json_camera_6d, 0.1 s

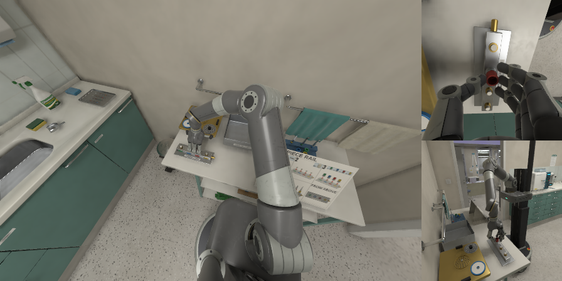R -89 51 953, -3 64 77, -26 74 -63, 23, tips 0 -23 175, 30 19 177, 0 23 178, -30 18 177. Base. Camera 905, 0 -57 -82
{"arm": {"position": [-0.089, 0.051, 0.953], "rotation": [0.965, 0.215, -0.149, -0.260, 0.735, -0.626], "gripper": 0.023, "thumb": [0.000, -0.023, 0.175], "index": [0.030, 0.019, 0.177], "middle": [0.000, 0.023, 0.178], "ring": [-0.030, 0.018, 0.177]}, "base": [0.000, 0.000, 0.000]}

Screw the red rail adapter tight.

{"arm": {"position": [-0.088, 0.052, 0.952], "rotation": [0.756, 0.538, -0.373, -0.652, 0.564, -0.507], "gripper": 0.008, "thumb": [0.000, -0.016, 0.173], "index": [0.030, 0.018, 0.177], "middle": [0.000, 0.017, 0.176], "ring": [-0.030, 0.018, 0.177]}, "base": [0.000, 0.000, 0.000]}
